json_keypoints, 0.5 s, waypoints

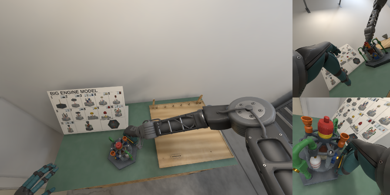R 455 63 42, -18 16 -97, 67 74 0, 32, tips 15 13 124, 15 75 125, 6 45 63, -11 43 55. L 298 375 149, 64 -42 -64, -55 34 -76, 96, tips 15 12 123, 21 -106 124, 4 -106 125, -13 -107 122. Base. Camera 235 -10 722, 62 -8 -78, -12 -99 0
{"right": {"points": [477.1, 44.3, 158.7, 437.8, 44.3, 42.3, 472.8, 82.6, 42.1], "thumb": [15.3, 13.3, 124.4], "index": [14.8, 75.5, 125.5], "middle": [6.2, 44.7, 62.6], "ring": [-10.8, 43.4, 55.3]}, "left": {"points": [221.8, 426.2, 226.4, 266.5, 395.1, 104.7, 329.9, 355.5, 193.4], "thumb": [15.1, 12.0, 123.1], "index": [21.1, -105.7, 124.2], "middle": [4.0, -106.2, 125.3], "ring": [-12.5, -106.9, 121.5]}, "base": [0.0, 0.0, 0.000]}

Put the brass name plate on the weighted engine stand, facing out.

{"right": {"points": [475.9, 45.0, 158.4, 441.9, 51.0, 42.1, 466.6, 78.0, 42.0], "thumb": [16.1, 27.4, 122.6], "index": [15.9, 65.5, 124.1], "middle": [6.1, 44.7, 62.5], "ring": [-10.8, 43.4, 55.2]}, "left": {"points": [222.2, 426.6, 226.6, 266.9, 395.6, 104.9, 330.3, 356.0, 193.6]}, "base": [-0.1, 0.0, 0.000]}
